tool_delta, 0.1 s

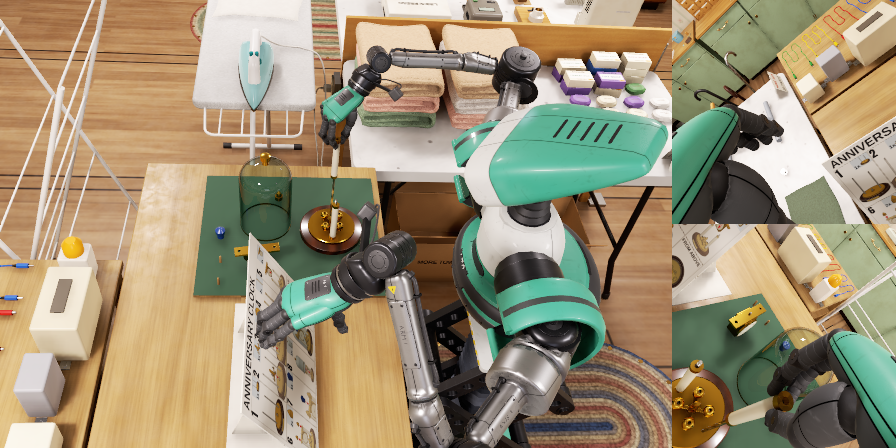R 81 1044 1243, 0 100 0, -84 0 -54, 9, tips 15 35 125, 24 59 125, 6 59 125, -11 43 56, -22 42 51. L 13 844 563, 0 100 0, 100 0 4, 96, tips 15 12 123, 21 -106 124, 4 -106 125, -13 -107 122, -28 -104 102. Base. Camera 1336, 5 73 68, 100 -7 0

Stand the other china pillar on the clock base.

R503500513500500500491t501510497i499495498m500495498r500500500l500500500 L500500500 B500500500
